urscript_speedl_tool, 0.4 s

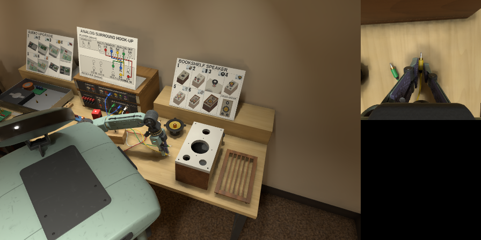R -86 1080 888, 24 97 -10, -41 0 -91, 11. Base. Camera 1921, 0 68 73, 100 -1 0

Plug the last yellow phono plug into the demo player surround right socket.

speedl(in_tool([-0.001, -0.031, -0.229, 0.30, 0.04, -0.46]), a=5)
rq_move(255)
set_base([0.000, 0.000, 0.000])
